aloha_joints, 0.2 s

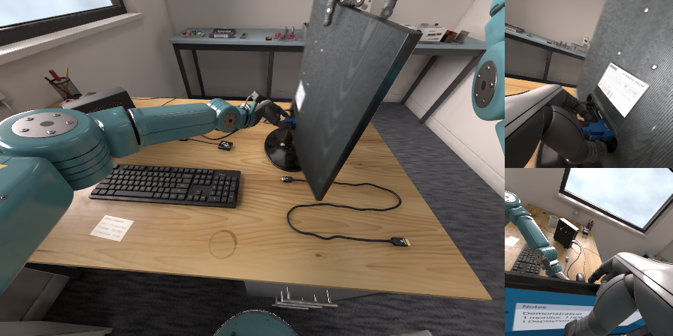R joints 118 26 -33 46 84 -111 -18, 613 -236 386, -15 18 -97, 63 77 5, 49, tips 15 3 124, 16 91 125, 6 44 74. L joints 106 5 -104 63 100 -9 67, 669 -165 137, -14 -87 -48, -99 16 0, 24, tips 15 -20 124, 15 -75 125, 6 -43 73. Torso joints 145. Base. Camera 219 -7 442, 65 -7 -75, -10 -99 0
[1.842, 0.093, -1.816, 1.107, 1.742, -0.162, 1.175, 0.25, 0.015, -0.020, 0.124, 0.015, -0.075, 0.125, 0.006, -0.043, 0.073, 2.066, 0.455, -0.579, 0.811, 1.461, -1.939, -0.314, 0.52, 0.015, 0.003, 0.124, 0.016, 0.091, 0.125, 0.006, 0.044, 0.074, 0.145, 0.000, 0.000, 0.000]

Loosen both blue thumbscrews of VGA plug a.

[1.823, 0.090, -1.793, 1.092, 1.755, -0.177, 1.138, 0.25, 0.015, -0.020, 0.124, 0.015, -0.074, 0.125, 0.006, -0.043, 0.075, 2.049, 0.450, -0.592, 0.792, 1.455, -1.953, -0.318, 0.51, 0.015, 0.003, 0.124, 0.016, 0.091, 0.125, 0.006, 0.043, 0.075, 0.144, 0.000, 0.000, 0.000]
